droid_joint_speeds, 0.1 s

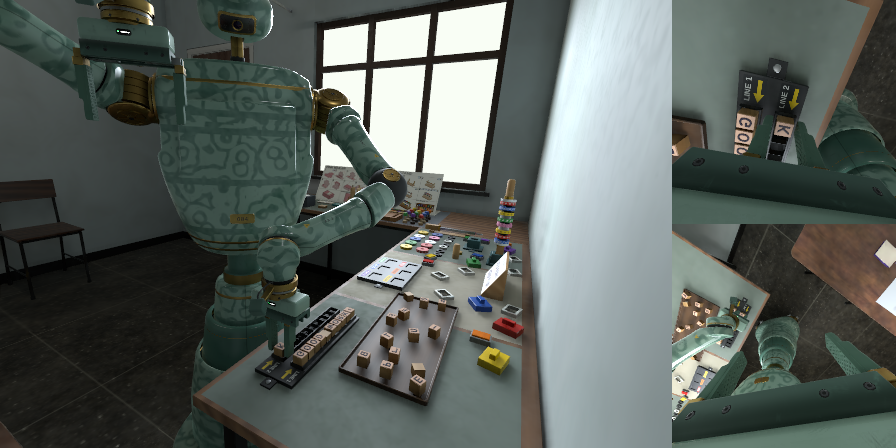R joints 124 39 -95 113 -102 115 -144, 385 -147 469, 0 0 -100, 0 -100 0, 110. L joints 59 20 -95 88 81 -88 55, 387 68 33, -1 1 -100, -71 -70 0, 31. Torso joints 383. Base. Camera 965 6 437, -93 27 -24, 27 96 4

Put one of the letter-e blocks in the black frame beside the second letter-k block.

[0.00, 0.00, 0.00, 0.00, 0.00, 0.00, 0.00, 0.00, 0.20, 0.18, 0.06, 0.28, 0.26, -0.21, 0.03, 0.72, 0.000, 0.000, 0.000, 0.00]
